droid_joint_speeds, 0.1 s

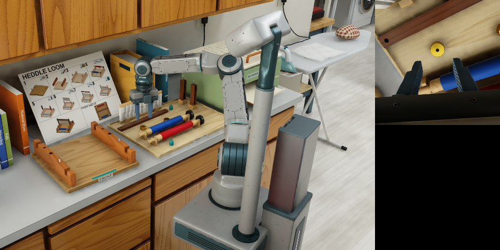R joints 62 56 80 93 -56 80 -125, 573 -144 77, 0 0 -100, -50 -87 0, 46. Torso joints 496. Base. Camera -545 1293 1017, 47 -75 -47, -83 -55 5

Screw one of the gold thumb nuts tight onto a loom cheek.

[-0.01, 0.06, -0.06, 0.04, -0.06, -0.08, 0.02, 0.58, -0.001, 0.000, 0.000, 0.00]
